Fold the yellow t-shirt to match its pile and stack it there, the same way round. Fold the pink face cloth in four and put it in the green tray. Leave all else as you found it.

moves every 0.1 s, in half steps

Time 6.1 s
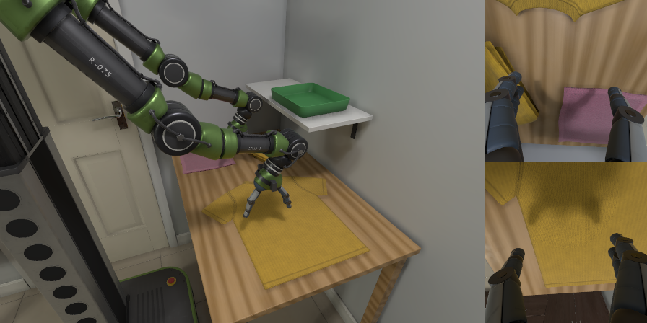C532 R518643409500600500594500533126t500425646i512574647m488574647e461556381 L493643507500600500406500467126t500575645i512426647m488426647e438547485

R497498499t500501500i500499500m500499500 L497496499t500499500i500501500m500501500
R497498499500504500500t500509500i500491500m500491500 L497496497500504500500t500491500i500509500m500509500
R498498496501508497500t500512500i500488500m500488500 L497496497501508497500t500488500i500512500m500512500
R498498495501516497500t500511499i500489499m500489499 L493498494501516497500t500489500i500511500m500511500
R497498493501524497500t500510499i500490499m500490499 L492498491503524497500t500489500i500511500m500511500
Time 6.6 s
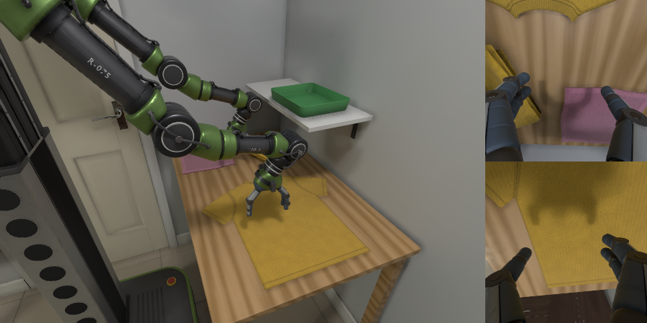C532 R518643409501600500596499528105t500438646i512560647m488560647e461557380 L493643506501600500404501472106t500562646i512439647m488439647e436548485

R496498491503532497500t500511500i500489500m500489500 L489498485502534495500t500489500i500511500m500511500
R496498486502540495500t500512500i500488500m500488500 L489498479502542495500t500489500i500511500m500511500
R495500483504546494500t500512500i500488500m500488500 L487498475504546494500t500489500i500511500m500511500
R496498482504548494500t500512500i500488500m500488500 L486496473505548496500t500489500i500511500m500511500
R496500480505550496500t500512500i500488500m500488500 L485498471505548496500t500489500i500511500m500511500
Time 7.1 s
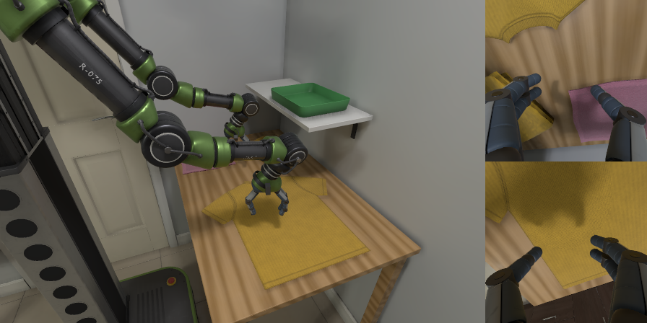C532 R518643406505600501600495498070t500456645i512543647m488543647e456560376 L491643502505600502400504502072t500545646i512456647m488456647e429555478

R497498479505550496500t500512500i500488500m500488500 L485498471505550496500t500489500i500511500m500511500
R497498479507550495500t500512500i500488500m500488500 L486500469507550495500t500489500i500512500m500512500
R497498479507548495500i500493500m500493500 L485500470507550495500t500488500i500512500m500512500
R497500477507548495500t500512498i500491499m500491499 L484500468507550495500t500495499i500504499m500504499
R495500478505548496500t500503500i500496500m500496500 L484500468505550496500t500480494i500515496m500515496
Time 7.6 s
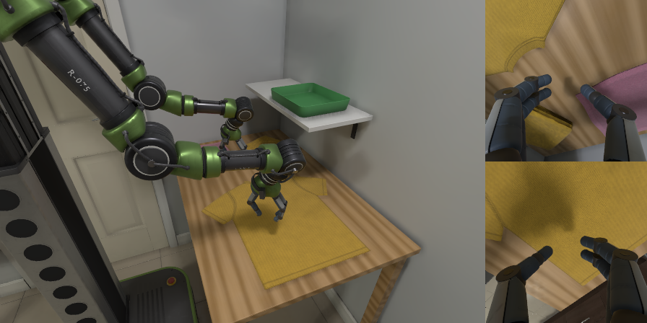C532 R518643402508600503593493464038t500473645i512528646m488528646e450564370 L488643496509600503408507537043t500530645i512470646m488470646e419562472

R496500476505548496500t500511497i500491498m500491498 L485500465505550498500t500494499i500504499m500504499
R497500477507548497500t500523492i500481495m500481495 L482500464505548498500t500483495i500514497m500514497
R496502476507550497500t500506499i500495499m500495499 L484500463507548497500t500506503i500497502m500497502
R496500476508550499500t500491503i500506502m500506502 L481502462507548497500
R495502474506550499500t500485505 L481502462508550499500i500494502m500494502
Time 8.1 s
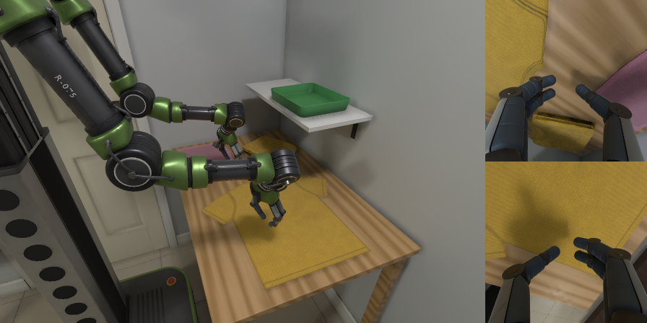C532 R518643397511599504574494433026t500479644i512522646m488522646e442568365 L485644489512599504426506567032t500525645i512475646m488475646e409567466

R495500474506548499500 L481502462506550499500
R497502473506548499500 L483502462506550499500
R497502473506548499500 L483502462506548499500
R497502473506548499500 L481504460506548499500
R495504474506548499500 L481504460507548501500
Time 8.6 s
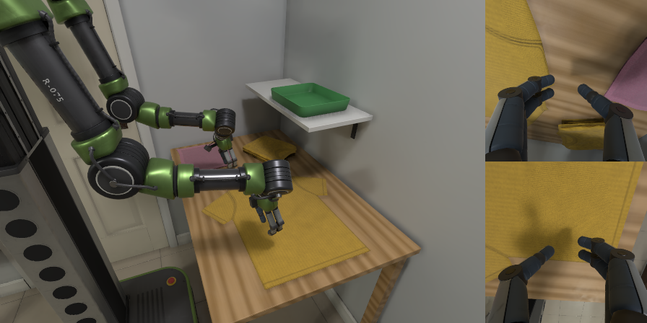C532 R517644392512599504547498412036t500473645i512526646m488526646e436570362 L482644481513599504454502589035t500527646i512474647m488474647e399570463

R497504473506548499500 L480504459507550501500
R497506473507548501500 L482504458507550501500
R498504470507548501500 L481504456505550502500
R496506471506548504500 L482506458505548502500
R496506471506550504500 L479508457506548504500
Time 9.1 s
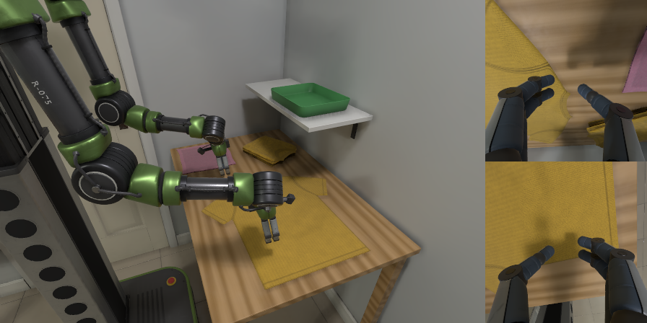C532 R517645386512599505514503401036t500473645i512526646m488526646e429571360 L479645472513599504488497599035t500527646i512474647m488474647e391571461

R496506471505550502500 L481506456506550504500
R496506471503550503500 L481508456506550504500
R496506471503548503500 L481508456504550505500
R496508471504548505500 L478508455504548505500
R497510469504548505500 L480508454502548505500
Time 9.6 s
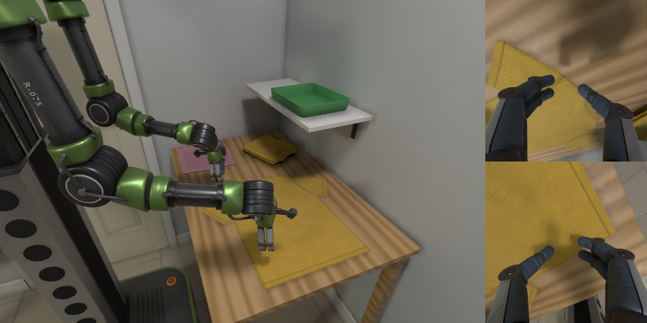C532 R517647380511599504479506402036t500473645i512526646m488526646e423572359 L475647463511599504523493597035t500527646i512474647m488474647e384572461

R497510469504548505500 L478510455502550505500
R497510469502548505500 L480512454502550505500
R497510469502548505500 L480512454502550505500
R497510469502550505500 L479512452502548505500
R497512469502550505500 L479512452501550506500
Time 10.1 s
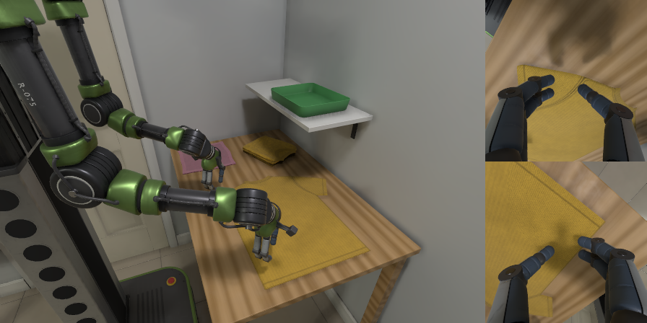C532 R516650373508600503447507416036t500473645i512526646m488526646e420572358 L471650453508600503556493583035t500527646i512474647m488474647e378572462

R497514469501550506500 L479514452501550506500
R497514469501548506500 L479514452500550504500
R496514467501548506500 L479514452500550504500
R496516467499548507500 L478516451498548505500
R496516467498550505500 L477518451499550507500
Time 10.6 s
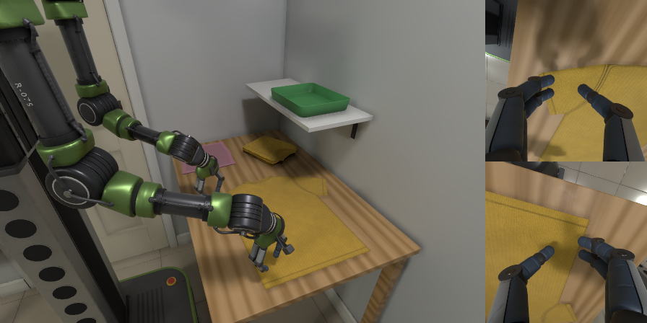C532 R516653366503600502421504439036t500473645i512526646m488526646e418572358 L467653443504600502581496558035t500527646i512474647m488474647e375572464

R498516470498546505500 L480518454499546507500
R497516473498540505500 L482516458498542505500
R497512479499532503500 L486512467497532503500
R499510483499526503500 L487510475499526503500
L491506484499516503500
